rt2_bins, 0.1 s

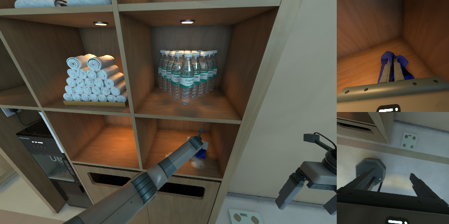R 382 -384 1074, 0 0 -100, 0 -100 0, 128. L 860 -147 876, 76 -25 -60, -31 -95 0, 8. Base. Head 6 29. Camera 144 6 1508, 87 9 -48, 10 -99 0

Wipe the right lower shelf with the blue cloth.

0 128 128 128 128 128 128 0 128 146 128 129 127 137 247 128 128 128 128 128
